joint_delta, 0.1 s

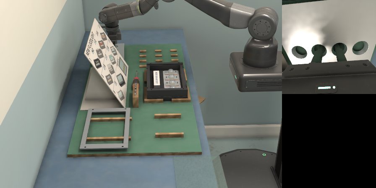R joints 20 80 27 0 72 -22, 740 -314 27, 0 0 -100, 4 -100 0, 34. Torso joints 526. Base. Camera 556 1758 932, 2 -87 -49, -100 -1 -3

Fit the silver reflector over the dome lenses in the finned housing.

R500500500500500500486 B500500500
